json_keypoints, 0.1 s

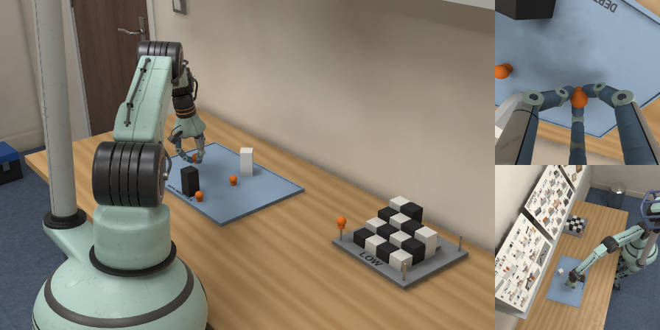R 456 523 62, 15 -1 -99, 8 100 0, 12, tips 0 -12 145, 14 8 145, -11 7 144. Base. Camera -470 -981 897, 53 72 -44, 80 -61 -3
{"arm": {"points": [437.7, 524.0, 180.9, 454.9, 506.7, 62.3, 457.4, 538.3, 62.3], "thumb": [0.0, -12.3, 144.8], "index": [13.8, 7.9, 145.0], "middle": [-11.3, 7.0, 144.4]}, "base": [0.0, 0.0, 0.000]}

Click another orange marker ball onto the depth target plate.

{"arm": {"points": [454.3, 490.9, 216.4, 470.5, 473.5, 97.7, 473.0, 504.2, 97.6], "thumb": [0.0, 8.7, 131.8], "index": [-13.7, -8.1, 124.5], "middle": [14.2, -8.5, 125.5]}}
